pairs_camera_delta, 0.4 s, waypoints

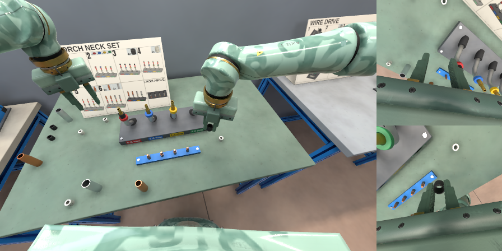R 72 3 448, 0 59 81, 97 19 -14, 19. L -314 -71 426, 0 59 81, 82 -46 33, 39. Base. Camera 509, 0 -59 -81

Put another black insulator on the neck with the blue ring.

R: position x=-38 y=-129 z=-10 rotation rx=+0.2 ry=+0.0 rz=+0.0 grip=-19 | L: position x=-135 y=+34 z=+39 rotation rx=-0.1 ry=-0.3 rz=+0.1 | base forward=+0 left=+0 turn_left=+0.0
